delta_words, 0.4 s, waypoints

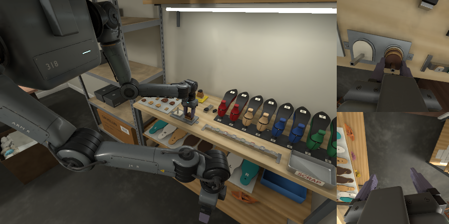R 110 583 262, 0 100 0, -36 0 -93, 94. L 114 646 855, 0 100 0, 80 0 -61, 43. Base. Camera 699, -2 59 81, 100 4 0

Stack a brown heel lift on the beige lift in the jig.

R right 0 L right 0 open 11 B500500500
